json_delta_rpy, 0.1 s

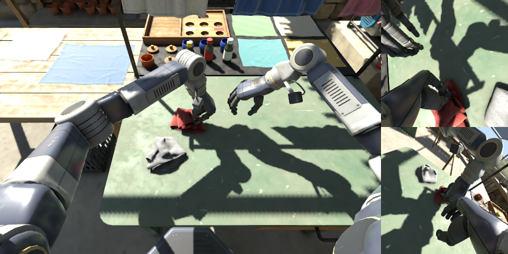R 516 -178 907, 0 0 -100, 17 99 0, 35, tips 15 22 124, 21 72 125, 4 72 125, -13 72 121, -28 74 109. L 529 -21 840, -5 40 -91, -10 91 41, 0, tips 12 -42 124, 22 -49 125, 9 -53 128, -13 -47 122, -27 -49 110. Base. Head 0 55. Camera 107 -1 1401, 57 0 -82, 0 -100 0

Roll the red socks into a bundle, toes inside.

{"left": {"position": {"x": 0.0, "y": -0.2, "z": 0.6}, "thumb": {"thumb_x": -2.2, "thumb_y": 20.0, "thumb_z": 7.5}, "index": {"index_x": 1.6, "index_y": -15.6, "index_z": 4.5}, "middle": {"middle_x": -0.5, "middle_y": -12.1, "middle_z": 2.5}, "ring": {"ring_x": 0.0, "ring_y": -6.6, "ring_z": 0.5}, "little": {"little_x": -0.6, "little_y": -7.6, "little_z": 0.5}}}
